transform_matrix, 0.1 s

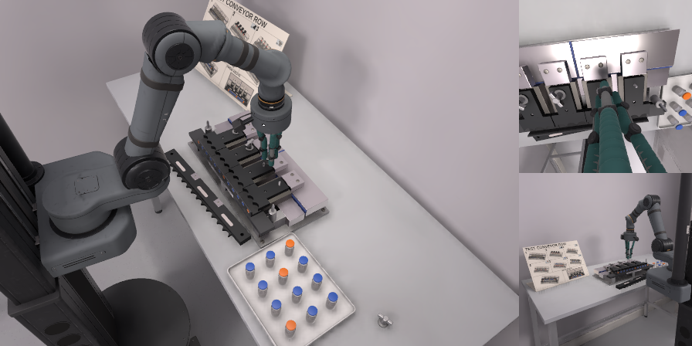R 549 17 950, 4 2 -100, 70 -72 1, 18. Base. Camera 209 -660 1746, 27 60 -75, 92 -40 1
matrix: 0.715 0.698 0.040 0.549 0.698 -0.716 0.025 0.017 0.046 0.011 -0.999 0.950; gripper: 0.018
base: 0.000 0.000 0.000

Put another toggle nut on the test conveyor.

matrix: 0.671 0.741 0.031 0.541 0.740 -0.672 0.030 0.031 0.043 0.002 -0.999 0.945; gripper: 0.000
